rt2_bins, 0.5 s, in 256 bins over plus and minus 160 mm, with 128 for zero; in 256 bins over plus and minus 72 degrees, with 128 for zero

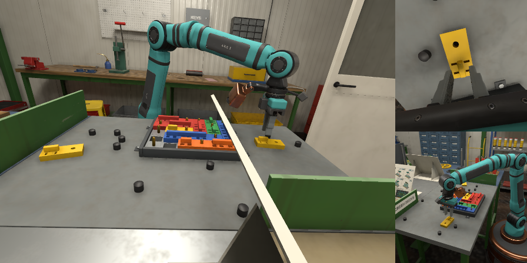R 672 331 62, 0 0 -100, 89 -46 0, 29. Camera 1130 -167 303, -83 40 -39, 40 91 7

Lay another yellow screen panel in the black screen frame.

0 128 128 106 128 128 128 187
